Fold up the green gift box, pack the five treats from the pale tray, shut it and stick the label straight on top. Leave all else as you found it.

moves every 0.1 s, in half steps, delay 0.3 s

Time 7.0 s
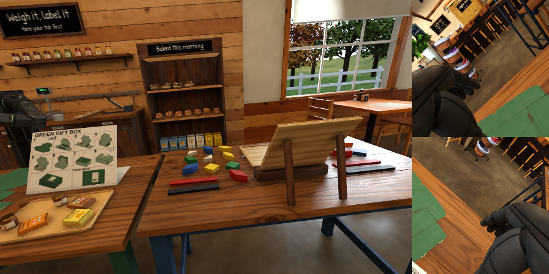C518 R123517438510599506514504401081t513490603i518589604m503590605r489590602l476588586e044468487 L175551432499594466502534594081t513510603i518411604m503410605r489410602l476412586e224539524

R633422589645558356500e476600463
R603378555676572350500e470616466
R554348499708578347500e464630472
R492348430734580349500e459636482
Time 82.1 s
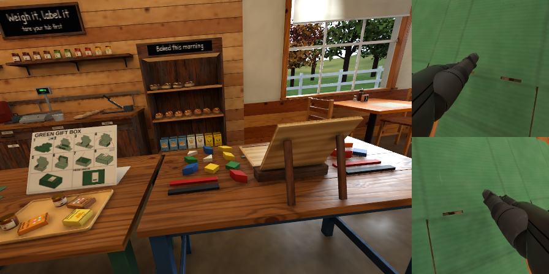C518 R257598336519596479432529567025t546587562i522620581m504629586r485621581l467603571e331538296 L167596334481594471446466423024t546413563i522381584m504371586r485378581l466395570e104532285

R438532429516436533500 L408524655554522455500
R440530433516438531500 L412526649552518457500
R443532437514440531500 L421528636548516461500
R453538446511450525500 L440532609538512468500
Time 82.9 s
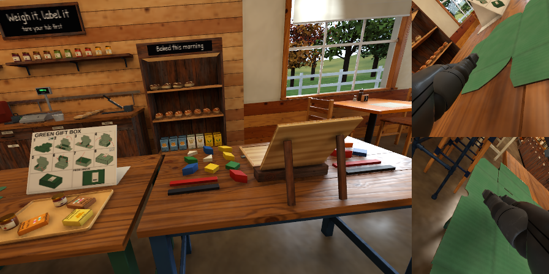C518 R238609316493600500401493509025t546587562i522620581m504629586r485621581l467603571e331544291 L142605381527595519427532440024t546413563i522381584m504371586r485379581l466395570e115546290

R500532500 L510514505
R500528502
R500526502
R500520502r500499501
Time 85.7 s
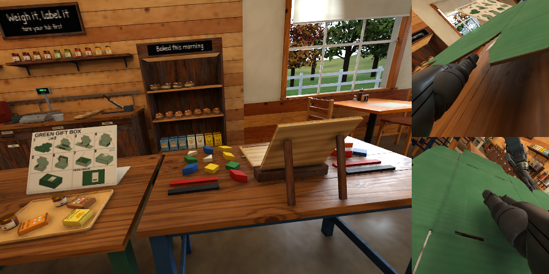C518 R245616340475597506406474524024t546587562i522620581m503628585r486622581l467603571e329546291 L160609392538588528429547448024t546413563i522381584m504371586r485379581l466395570e135552303

R506528496i500498503l500499501 Lm500501500
Ri500496505m499496506r498496506l500498503
Ri501496506r498495508l500497504 Lt501499497
Ri501495507m499493509l500497504 Lm500500501
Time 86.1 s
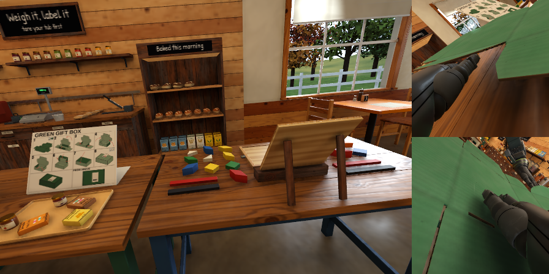C518 R245620340473596508407471524029t546587562i522623577m504634578r486626575l467605569e327550290 L160609392537588528429547448025t547414564i522381584m504371585r485379581l466395570e136552303

Ri501494508m499492510r498494508 Lt501498497
Ri501495506m499491511r498492510l500497504 Li500499499m500499500
Ri501495506l500497504 Lt500498497
Ri501495506m500491511r498492510 Lt501498497
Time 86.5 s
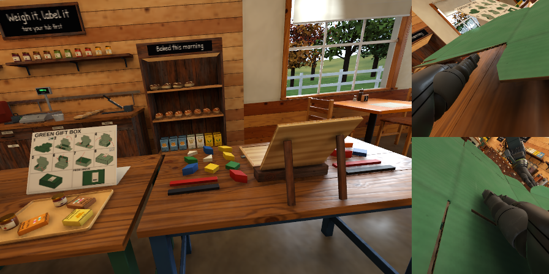C518 R245621340472596508407471524029t546587562i522624577m504634579r486626576l466605570e327551289 L160609392537588528429547448025t547414564i522381584m504371586r485379581l466395570e136552303

Ri501494508m500490512l500498502 Li500499499m500501500
Ri501493508m500489512r498492509 Lt501498496i500499499
Ri502493508m500488513r498492509l500499502 Lt501498496
Ri502493507m500488512r499492509l501500500 Lt500500501
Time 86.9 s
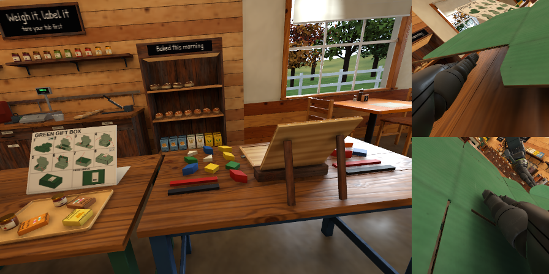C518 R245621340472596508407471524028t546587562i522623578m503633581r485625578l466603572e327551289 L160609392537588528429547448025t546413562i522380583m504371585r485379581l466395570e136552303

Rm500488512r499493507l500501499 L516498493t500501502i501499498e494500496
Rm500488513r499492508 L547500483502502496500e485512481
Rm501488512r499492508 L569506472504508494500t500501501i502498497
Rr499493506 L568518464505514488500t500501501
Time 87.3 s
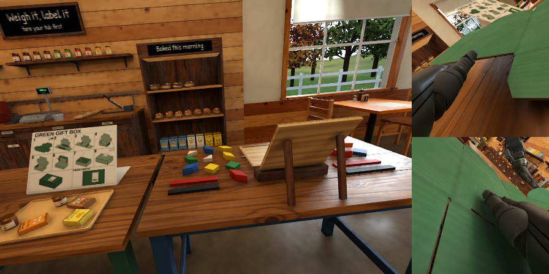C518 R245621340472596508408471524026t546587562i522621581m503630584r485622582l467602573e327551289 L160609392538588528429547448023t548412560i521381584m504371585r485379581l466395570e136552303

Rm501488512r499494505 L550512459497520488500t499500501i504496495
Rm501490510r499494505 L534490456480528493500t499500501
Ri502496504m501489510r500494504 L525464449462536502500i508497496
Rm501487511r500495503 L527448442452544509500i508497496
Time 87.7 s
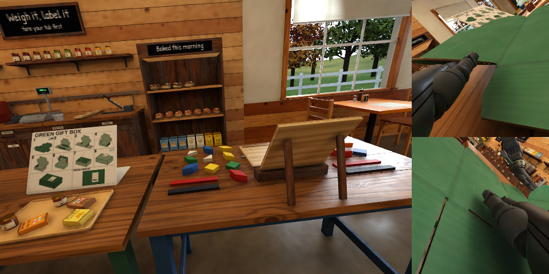C518 R245620341471595509408470525024t546587562i522619582m503629586r485620584l466603572e327551289 L169610388543586528429551451024t548413562i517382584m504371585r485379581l466395570e134555300

Rm501488510r500496503 L533446434451550513500
Ri502496504m501489510r500495503 L538450428451552515500i507498497
L540456420451544519500i506498497
Ri502496504m502488511 L539466410453530527500
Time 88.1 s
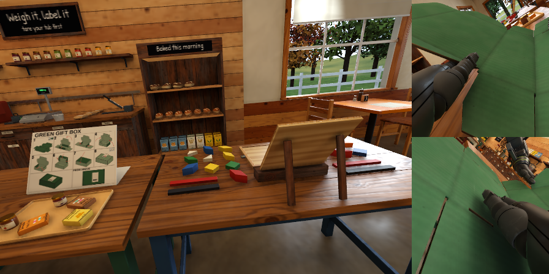C518 R245621341471595509408470525025t546587562i522620582m503629585r485620582l466603572e327551289 L174606379546589501420542457025t547413562i521379580m504371585r485379581l466395570e133552302

Rm502488512r500496504 L537476398458516534500e445472483
Rr500498503 L536486388464506542500t498499500i503502502
Ri503496505m503487512r501497504 L538494390472500546500i502503504
Ri501496505m502487512r501497504 L539500404480498545500
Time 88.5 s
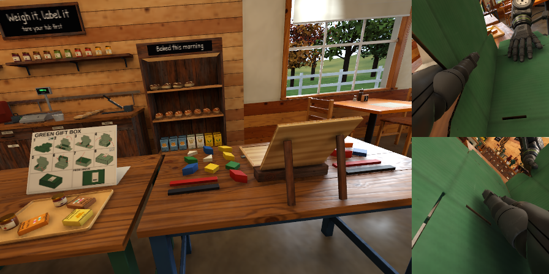C518 R246620341471595509408469525025t546587562i522620581m502629585r484620582l466603572e328551289 L179599366534588468409523466028t548413562i525375575m504371585r485379581l466395570e132546305

Rr500496505 L532506426486500539500i500504507
Ri499497503m498487512 L523510451492502528500i500505508
Ri498496504m498487512 L512514471495504520500t497499500i499507510
Ri498497503m497487512r500496505 L507518486t498499500i499507510
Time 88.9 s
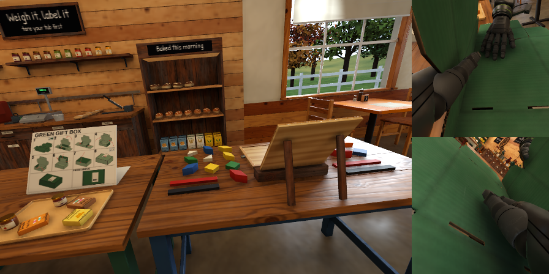C518 R245620340470595509408469524025t546587562i526620582m508629585r486620582l466603572e328551288 L183598349516587454407498463029t549414563i526373572m504371585r485379581l466395570e121542300

Ri497497503m497487512 L504520494i498507510
Rm496489511 L502522496t497498498i498509512m500501501
Ri497498502r499498502 L500522496t499498497i498510512
Ri496498503m495488511r499499502 L498528496t497497497i498511513
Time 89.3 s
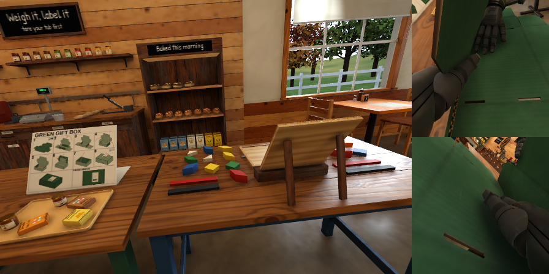C518 R245620340470595509408469524024t546587562i525619583m508628586r486620584l466603572e328551288 L183601344511587451408490462029t547414564i525373573m504371585r485379581l466395570e119541298

Ri496498503m495489511r500499501 L496526498t495497498i498510513
Ri496498503m494489511 L496522498t493497499i498512514m500501502
Ri497498502m494489511 Li498513516m500503504
Rm493489511 Lt493497500i498515517m500501502
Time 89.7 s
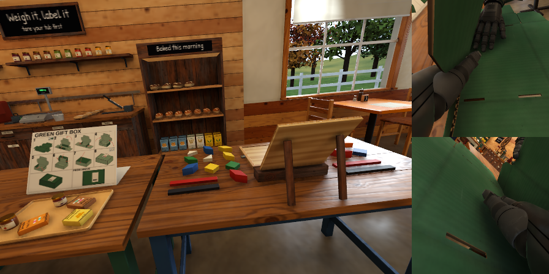C518 R246621340471595509408469524024t546587562i523620582m507628586r485621583l466603572e327551288 L183603344510587453408491463029t550414562i524374574m504371584r485379581l466395570e120542298

Ri498497503r501499501 Li498516517m500502503
Ri498499501m493488511 Li498517518
Rm493487512r501499500 Li497519520
Ri499499501r501500500 Li497520520m500503503
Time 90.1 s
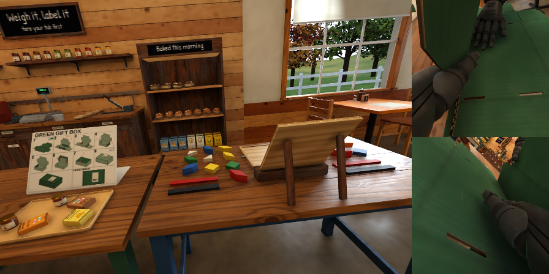C518 R246620340471595509408469524024t546587562i522620583m506629586r484620584l466603572e327551288 L183603344510588454408491462029t549413562i523374574m504370584r485379581l466395570e120543298

Ri499499500m493487511 Lt492497500
Rm492487511r502500499 Lt491497500i497521520
Ri499499500m492488510r502500499 Li498522521
Ri500499499m492489509r502500498 Lt490496499i498523521
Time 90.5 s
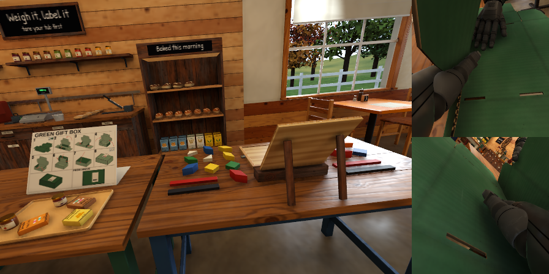C518 R246620340471595509408469523024t546587562i521620583m505628587r484621584l466603572e327551288 L183603344510588454408491462029t550414562i523375575m504371585r485379581l466395570e120543298

Ri500499499r502501497 Lt490496499i497524522
Ri500500498r502501496 Li497525522m500502503
Ri500500498r502502496 Lt489496499
Ri500501497m492489510r501502495 Li498526523
Ri501500497r501501498 Li498527523m500503504
Ri501499500r499500501 Lt489496498i498528523m500502503
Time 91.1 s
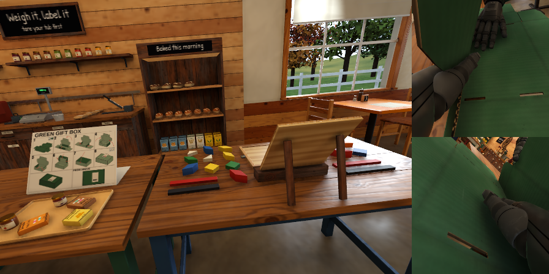C518 R246621339471595509408470523025t546587562i522621581m504629585r485622581l466603572e327551289 L183603344511588454408492462028t548414563i522375576m504371585r485379581l466395570e120543298

Ri501500500m491488512r499500501 Li498527522m500505505
Ri500499503r499499502 Lm500505505
Rr500498503 Li498527522m500503503
Ri500498504m492485514r499499502 Lt489495498m500501501
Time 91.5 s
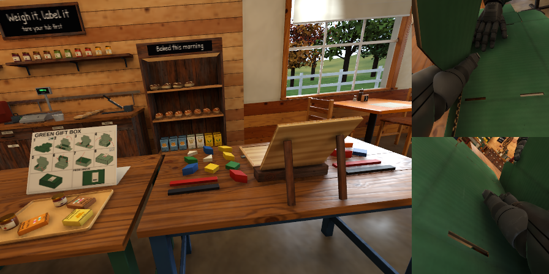C518 R246621339471595508407470523026t546587562i522621578m504630583r486624579l466603572e327551289 L183603345511588454408492462028t547413563i522376576m503371586r485379581l466395570e120543298

Rm493485514 Lm500501500
Rm493485514r499498503 Lt488495497
Lt488495497i499527522
Ri500498503m494484514r500498502
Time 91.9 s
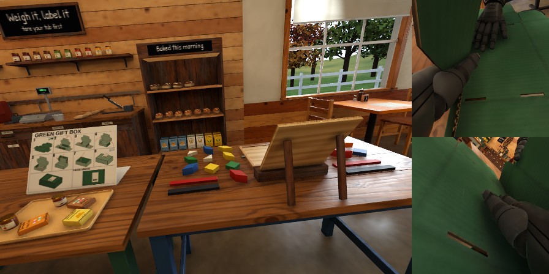C518 R246621340472596508407470523026t546587562i522622579m503630584r485623580l466603572e327551289 L183603345511588454408492462027t548414563i522376577m503371586r485379581l466395570e120543298

Rr500497503 Lt488495497m501500501
Ri500497503m494484514
Lt487495498i499527522m501501502
Lt487495498
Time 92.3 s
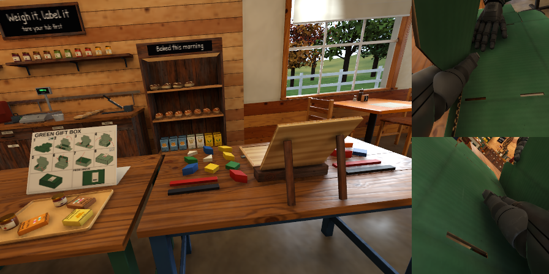C518 R245621340471595508407470523026t546587562i522621580m503630585r485622581l466603572e327551289 L183603345511588454408492462027t547413563i522376576m503372585r485379581l466395570e120543298

Ri500498503m494484514
hold
Rm495484514 L494516494
Ri500497503 L486512497t486495498
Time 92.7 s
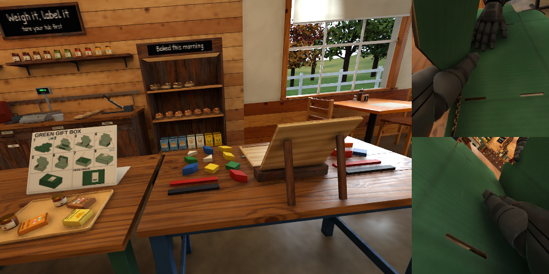C518 R245621340471595508407470523025t546587562i522621581m503629585r485622582l466603572e327551289 L183603345511588454408492462027t547413563i522376576m504371586r485379581l466395570e120543298

Ri500496504 L476508499i500527522
Ri500497503 L464502502m501502501
Rm495484515 L452498505
L446494505m500501500
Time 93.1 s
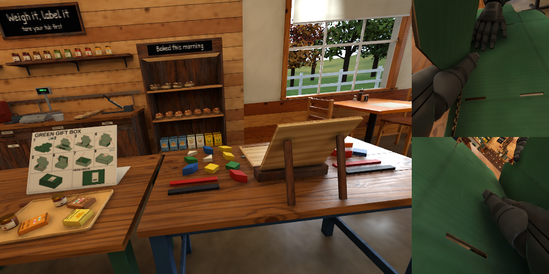C518 R245621340471595508407470523025t546587562i523621581m503629585r485622582l466603572e327551289 L183603345511588454408492462027t547413562i522376576m504371586r485379581l466395570e120543298

L442490507t491497498i502526521e490480505
Rm494484515 L438490509500502504500i503526519
L435492512506502502500
Ri499496504m494484514r500497503 L431500516516498497500i504522513m500499499
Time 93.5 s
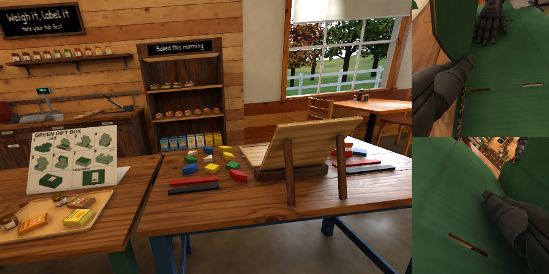C518 R245621340471595508407470523026t546587562i523621580m504630584r485622581l466603572e327551289 L177602346509588453408489463022t541411562i519380582m504373586r485379581l466395570e118541297

Rm495484515 L425510522528496493500t503501501i503513507
Rm495484514r499497504 L421518526535492488500t506502501i502505503m500499500
Ri498496504 L419520528541490488500t505502501i502500500
R500516502i498496505 L418516530543488488500t505502501i502495498
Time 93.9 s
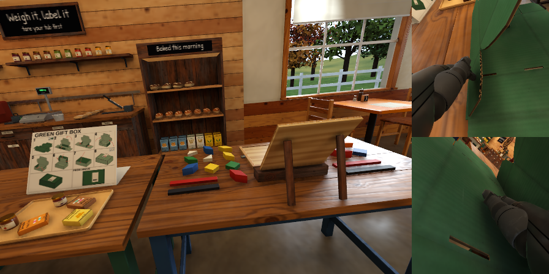C518 R245621340472596508407470523026t546587562i523621581m503630585r485622581l466603572e327551289 L166600349510590458408492461010t536409561i522400597m504372586r485379581l466395570e115539295

R492516506m495483515r499498502 L416512535543486488500t506502501i501493496
R481518513m495482515r500498502 L414510537543482488500i500490494
R471518518 L414510539543482488500i498487490
R465518520r501498502 L412508539543480488500i498488490
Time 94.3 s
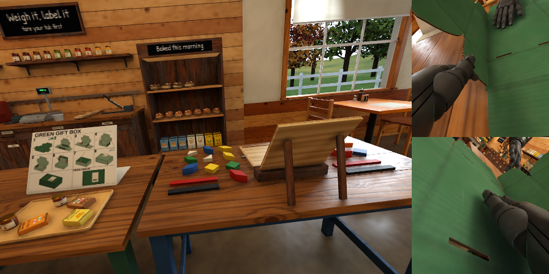C518 R245621340472595508407470523025t546587562i523620581m503629585r485622582l466603572e327551289 L153603354519596480411508456014t543411562i524399597m504371586r485379581l466395570e109540288

R461518522i501497503m498483514 L414508537541482488500i499492493e497520476
R459518522r501498502 L435506527532486490500t501500500i500494494e499514484
R459518520m499484514 Li500496496
R473518511
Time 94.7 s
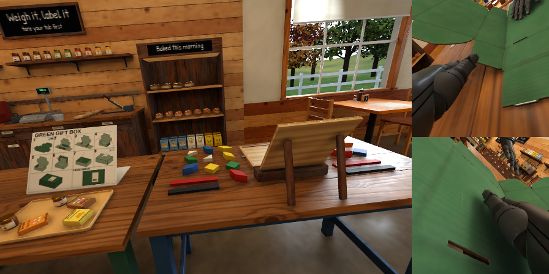C518 R240620343471595509408469524024t546587562i521620582m501628586r484621583l466603572e324552292 L140604361527596506417526451022t547413563i523385586m504371586r485379581l466395570e107543281

R490518501i501498502r501499501 Lt499500500
R500518494m499484514
Rm500484514r501499501
Ri501498502m501484514
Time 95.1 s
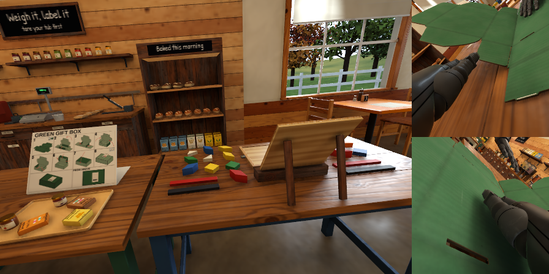C518 R234621346471595509408469524024t546587562i522620582m502628586r485621583l466603572e320554296 L133605364529594518420534451025t547413563i523380582m504371586r485379581l466395570e107545280

hold
Rm502484514
Ri502498503
Rm502484514
Rm502484514
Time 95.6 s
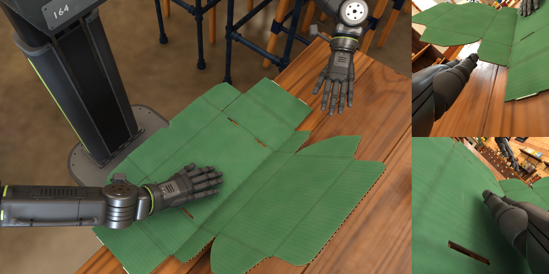C559 R483693330527595514584470546025t546587562i522620581m501629586r485621582l466603572e387626306 L569677386491594467524534591025t547413563i523380582m504371586r485379581l466395570e529617466

Ri502499502m502484514 L500502500
Rm503484514r501499502 L501502498
Ri501498502
hold
Ri501497503r501499501
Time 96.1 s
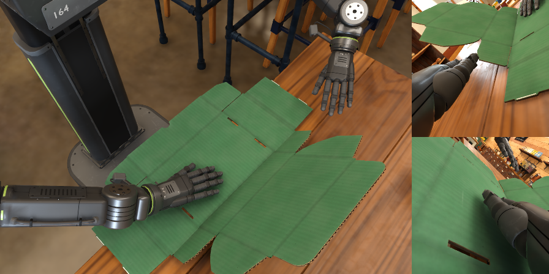C559 R483693330527595514584470546025t546587562i523621581m502629585r485622582l466603572e387626306 L569677386491594467524534591025t547413563i523380582m504371586r485379581l466395570e529617466

Ri501498501m503484514
Rr501499501
R497510503m504484514r501499500 L505506485498498499500
R499496504i500499500 L515520455495496496500
R487484500i500499500r500499501 L526532424491496495500
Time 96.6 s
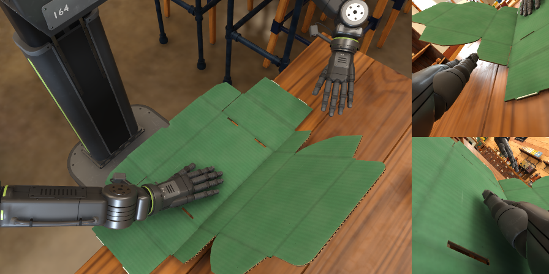C559 R483693330527595514584470545025t546587562i523620582m503629586r486622582l466603572e387626306 L569677386491594467524534591025t547413563i523380582m504371586r485379581l466395570e529617465

R461474490496500507500i500499499r499500500 L526538406490496494500
R433478479498502506500i500502497r499501500 L511530399491500492500
R416498475499504504500m502492507e437468493 L485516395495508490500
R422516477499504504500m500496503 L464504392498514490500
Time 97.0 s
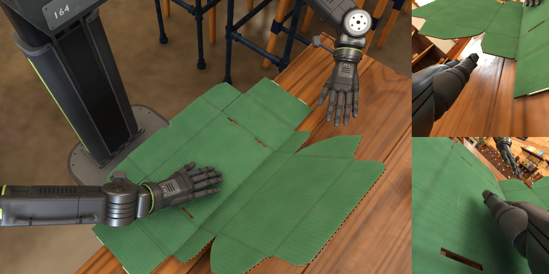C559 R483691330525596514584471546021t546587562i523618585m504624591r486621582l466603572e387624305 L572681378493593464523537590025t547413563i523380582m504371586r485379581l466395570e529620459

R448528484 L450498396501518493500
R472532492m499498502 L443496401502518494500
R485534495m499496504 L436496408501518496500
R490532499m498493507 L431496414500518497500
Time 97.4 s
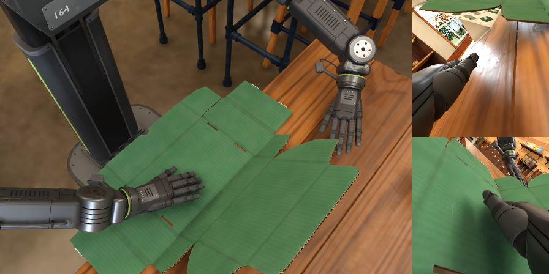C559 R471690325524596512586473544020t546587562i522618585m506622593r485622582l466603572e377619304 L570684361495592461528539588025t547413563i523380582m504371586r485379581l466395570e527623439

Ri500501498m497492508r500498502 L429496417498518499500
Rm497492508 L430490431500522500500
Rr500498502 L433480453502528504500
Ri501499500m497490511r500498502 L436468482506530511500e504482483
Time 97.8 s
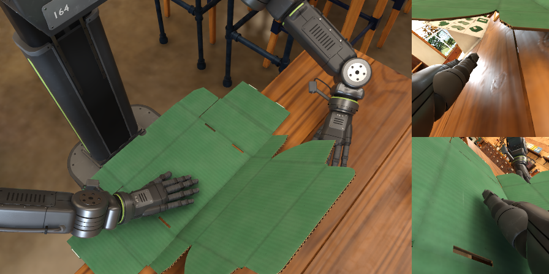C559 R469693325526596513585471544026t546587562i522621581m506631584r485623581l466603572e375621306 L560684345493592462538537584025t547413563i523380582m504371586r485379581l466395570e525622426

Ri501499501m497488512 L444456507511528518500
Ri501498501m497487513 L447452525519520524500
Ri501498501m497486514r501496504 L449456538526514531500
Ri501498501 L447462546537506534500t499499500
